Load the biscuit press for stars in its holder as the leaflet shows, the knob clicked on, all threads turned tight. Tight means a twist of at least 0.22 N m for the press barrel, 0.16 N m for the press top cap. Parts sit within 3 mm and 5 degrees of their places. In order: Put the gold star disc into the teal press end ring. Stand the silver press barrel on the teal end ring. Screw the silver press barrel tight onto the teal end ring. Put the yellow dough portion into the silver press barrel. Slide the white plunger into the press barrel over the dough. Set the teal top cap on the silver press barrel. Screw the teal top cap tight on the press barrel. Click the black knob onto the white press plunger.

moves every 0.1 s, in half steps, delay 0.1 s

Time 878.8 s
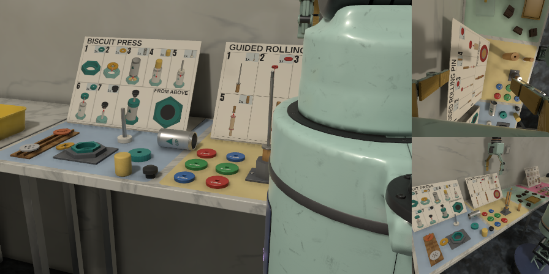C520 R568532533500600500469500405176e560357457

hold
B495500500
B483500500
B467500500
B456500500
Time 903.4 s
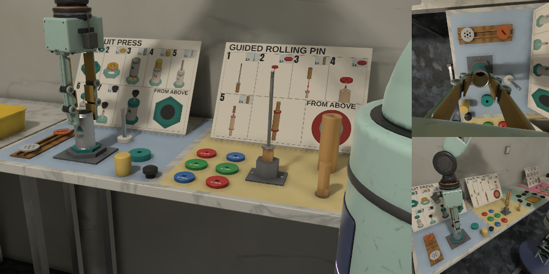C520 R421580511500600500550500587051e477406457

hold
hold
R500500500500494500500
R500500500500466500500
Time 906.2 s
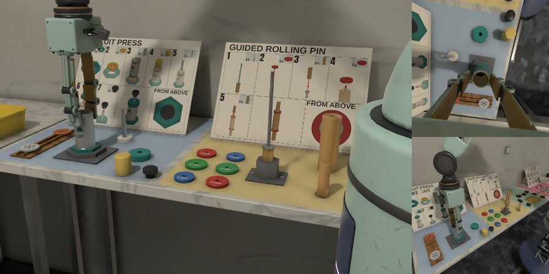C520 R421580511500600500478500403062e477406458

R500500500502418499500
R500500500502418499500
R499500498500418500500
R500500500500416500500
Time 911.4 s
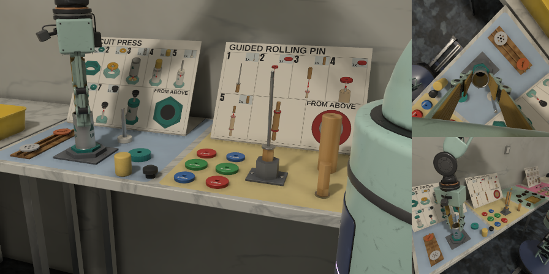C520 R421580511500600500474500596050e477406457

R498500501498584501500
R500500500500582500500
R500500500500570500500
R500500500500552500512
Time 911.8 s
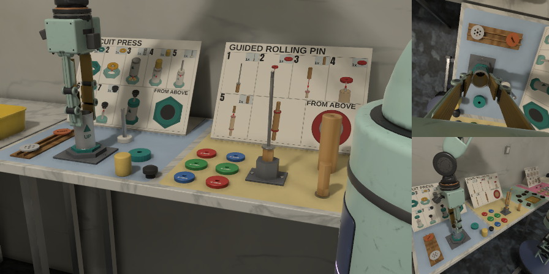C520 R421580511500600500533500594050e476406457

R500500500500528500500
R500500500500510500500
hold
hold
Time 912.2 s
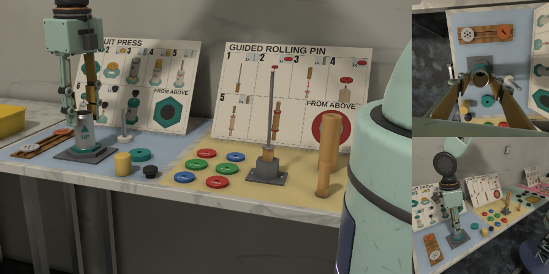C520 R421580511500600500550500587062e477406457

hold
R500500500500494500500
R500500500500466500500
R500500500500436500500
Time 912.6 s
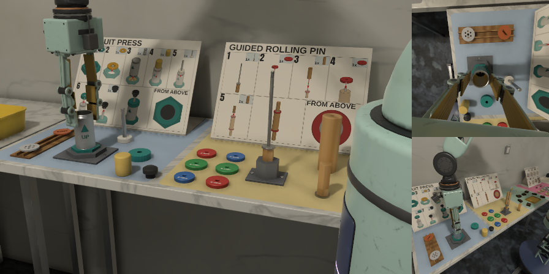C520 R421580511500600500546500589062e477406457

R500500500500420500500
R500500500500416500500
R500500500500416500500
R500500500500418500500
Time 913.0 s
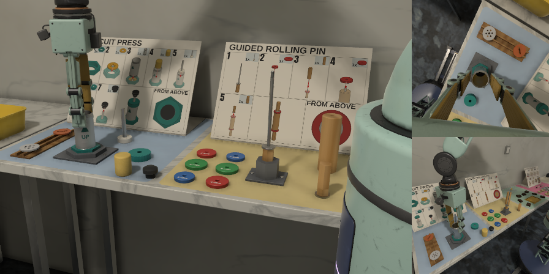C520 R421580511500600500490500599062e477406457

R500500500500418500500
R500500500500418500500
R500500500500418500500
R500500500500418500500
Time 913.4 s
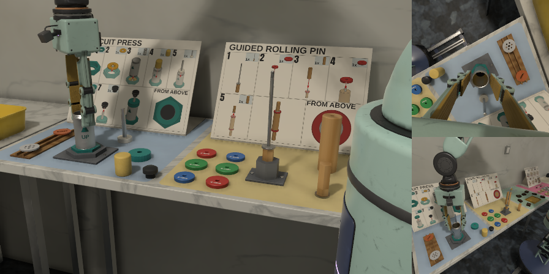C520 R421580511500600500435500576062e477406457

R500500500500418500500
R500500500500418500500
R500500500500416500500
R500500500500416500500
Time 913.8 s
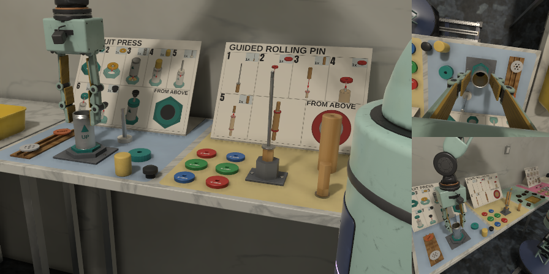C520 R421580511500600500403500525062e477406457

R500500500500418500500
R500500500500418500500
R500500500500418500500
R500500500500418500500
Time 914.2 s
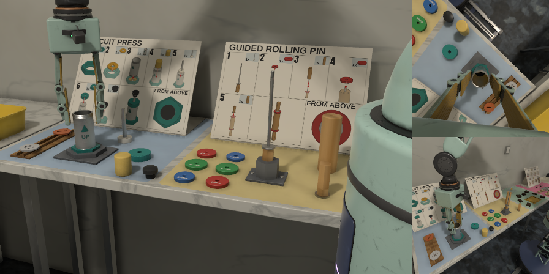C520 R421580511500600500406500465062e477406457

R500500500500418500500
R500500500500418500500
R500500500500418500500
R500500500500418500500
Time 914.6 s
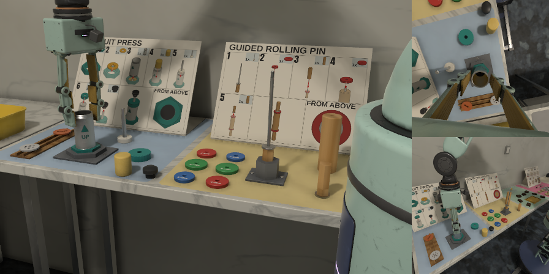C520 R421580511500600500443500418062e477406457

R500500500500418500500
R500500500500416500500
R500500500500418500500
R500500500500418500500
